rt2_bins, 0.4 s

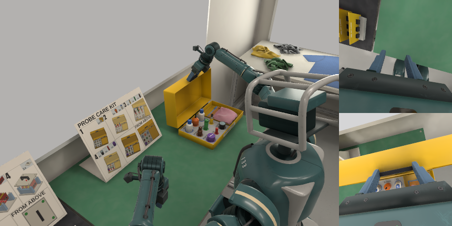R 648 -484 1079, 51 -2 -86, 0 -100 2, 80. L 323 271 972, 1 0 -100, 9 -100 0, 49. Base. Camera -57 705 1753, 49 -67 -56, -81 -59 0

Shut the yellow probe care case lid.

0 109 128 129 127 133 128 73 128 128 128 128 128 128 142 128 128 128
